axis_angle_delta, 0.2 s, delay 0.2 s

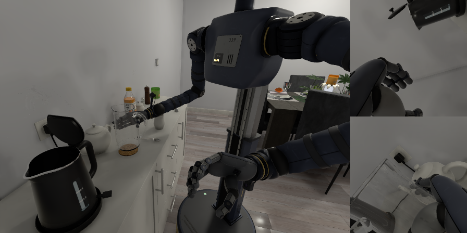R 477 -247 152, 69 71 -15, 71 -70 -3, 96, tips 13 -13 122, 21 111 122, 2 107 125, -13 110 120, -29 107 100. L 479 318 221, 90 42 -14, -44 86 -26, 46, tips 15 -16 124, 21 -78 125, 4 -77 125, -12 -78 122, -28 -80 109. Camera 660 476 498, -50 -77 -39, -85 53 2

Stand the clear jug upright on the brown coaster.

right position: 0.0 0.2 0.1; rotation: -0.96 0.29 -0.02 0.2; gripper: 9.1; thumb: 0.7 4.3 0.4; index: 0.0 -2.6 0.7; middle: 0.2 -1.5 0.1; ring: 0.1 -0.3 0.1; little: 0.0 -0.1 0.1
left position: -0.1 0.0 0.0; gripper: 4.6; thumb: 0.0 0.0 0.0; middle: 0.0 0.0 0.0; ring: 0.0 0.0 0.0; little: -0.1 0.0 0.0
